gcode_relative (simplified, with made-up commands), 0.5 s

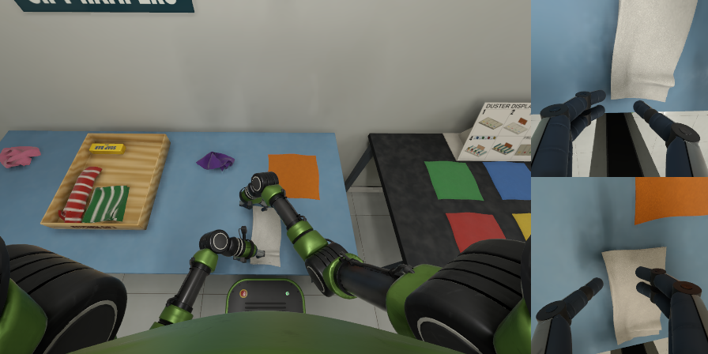R 468 42 75, 0 -14 -99, -2 -99 14, 44, tips 0 -31 146, 12 30 147, -12 30 146. L 262 58 71, -1 -15 -99, -2 -99 15, 37, tips 0 28 146, 12 -27 147, -12 -27 147. Base. Head 0 60. Camera 98 1 990, 50 0 -87, 0 -100 0

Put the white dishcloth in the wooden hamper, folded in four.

T1 G91 G1 X-7.7 Y-10.3 Z13.0 A3.9 B-1.7 C8.1 S47.7
T1 M100 (thumb) 0.0 -1.9 0.0
T1 M100 (index) 0.0 1.8 0.0
T1 M100 (middle) 0.0 1.3 0.0
T2 G91 G1 X9.6 Y23.0 Z27.0 A2.9 B-1.5 C0.5 S38.1
